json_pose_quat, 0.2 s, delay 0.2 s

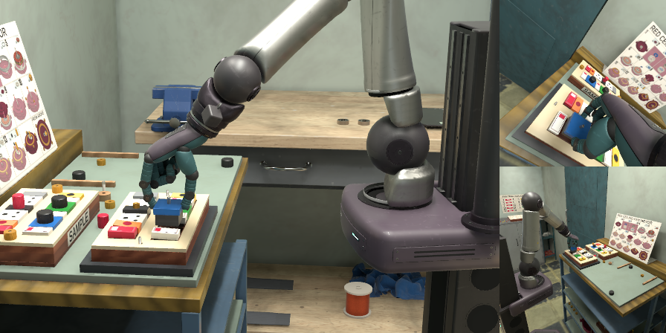R 490 124 105, 0 0 -100, 98 -21 0, 24, tips 15 20 124, 15 73 125, 7 45 63, -10 43 56, -22 42 51. Base. Camera 509 1387 547, -12 -95 -29, -99 12 0
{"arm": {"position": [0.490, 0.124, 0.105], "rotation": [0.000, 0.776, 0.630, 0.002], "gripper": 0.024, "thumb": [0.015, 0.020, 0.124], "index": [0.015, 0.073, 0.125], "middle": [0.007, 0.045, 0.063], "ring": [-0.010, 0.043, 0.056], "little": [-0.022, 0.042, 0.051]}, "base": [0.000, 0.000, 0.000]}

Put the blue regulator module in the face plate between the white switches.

{"arm": {"position": [0.490, 0.124, 0.088], "gripper": 0.009, "thumb": [0.016, 0.037, 0.121], "index": [0.017, 0.055, 0.121], "ring": [-0.011, 0.043, 0.056], "little": [-0.021, 0.042, 0.051]}}
